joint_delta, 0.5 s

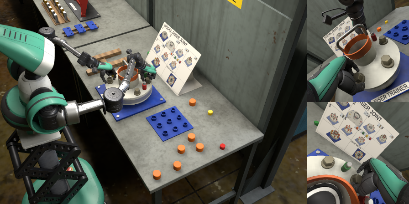R joints 92 9 -84 61 58 -71 55, 655 22 952, -8 4 -100, 100 1 -8, 20, tips 19 24 124, 15 75 125, 6 43 74, -10 40 66, -21 39 60. L joints 86 60 -85 134 41 -77 81, 457 121 955, 11 -7 -99, -99 0 -11, 24, tips 15 -19 124, 16 -72 125, 6 -43 74, -10 -40 66, -21 -39 60. Torso joints 250. Base. Camera -23 -1310 2220, 34 63 -70, 88 -48 -1

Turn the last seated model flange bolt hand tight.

R501469509420514519451504t496496500i500499500m499500500r500500500l500500500 L487523506540489488512501i499497500m500500500r500500500l500500500 B500500500
